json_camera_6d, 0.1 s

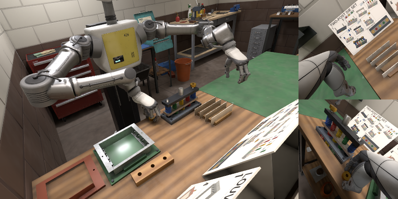R 12 89 827, 13 84 53, 84 19 -50, 31, tips 14 26 134, 26 72 136, 7 74 135, -11 44 71. L 432 -111 826, 13 84 53, -49 -41 77, 60, tips 12 -13 134, 25 -88 136, 7 -89 135, -11 -43 71. Base. Camera 534, -13 -84 -53
{"right": {"position": [0.012, 0.089, 0.827], "rotation": [0.521, -0.515, 0.681, 0.843, 0.188, -0.503], "gripper": 0.031, "thumb": [0.014, 0.026, 0.134], "index": [0.026, 0.072, 0.136], "middle": [0.007, 0.074, 0.135], "ring": [-0.011, 0.044, 0.071]}, "left": {"position": [0.432, -0.111, 0.826], "rotation": [-0.860, 0.363, -0.359, -0.494, -0.411, 0.766], "gripper": 0.060, "thumb": [0.012, -0.013, 0.134], "index": [0.025, -0.088, 0.136], "middle": [0.007, -0.089, 0.135], "ring": [-0.011, -0.043, 0.071]}, "base": [0.000, 0.000, 0.000]}

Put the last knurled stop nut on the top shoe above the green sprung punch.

{"right": {"position": [0.012, 0.089, 0.828], "rotation": [0.520, -0.516, 0.681, 0.844, 0.186, -0.504], "gripper": 0.023, "thumb": [0.015, 0.030, 0.134], "index": [0.025, 0.066, 0.136], "middle": [0.007, 0.069, 0.135], "ring": [-0.011, 0.043, 0.070]}, "left": {"position": [0.432, -0.111, 0.826], "rotation": [-0.860, 0.364, -0.359, -0.494, -0.411, 0.766], "gripper": 0.060, "thumb": [0.013, -0.013, 0.134], "index": [0.025, -0.088, 0.136], "middle": [0.007, -0.089, 0.135], "ring": [-0.011, -0.043, 0.071]}, "base": [0.000, 0.000, 0.000]}
